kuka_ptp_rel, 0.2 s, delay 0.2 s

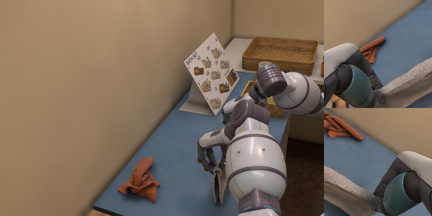R joints 41 29 -30 131 15 -104 46, 579 -131 934, -3 1 -100, 100 -8 -3, 0, tips 19 44 154, 26 64 155, 6 63 154. L joints 67 42 -61 128 30 -92 64, 596 79 935, -3 1 -100, -100 7 3, 1, tips 20 -42 154, 25 -64 155, 5 -62 153. Torso joints 499. Camera 343 943 1693, 38 -77 -50, -91 -40 -8

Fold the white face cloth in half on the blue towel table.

R: PTP_REL {A1 0.95, A2 -0.62, A3 0.09, A4 -3.28, A5 1.49, A6 0.86, A7 -0.83}
L: PTP_REL {A1 0.34, A2 -1.07, A3 0.18, A4 -3.45, A5 1.79, A6 0.99, A7 -1.64}
L: GRIP(0.0)
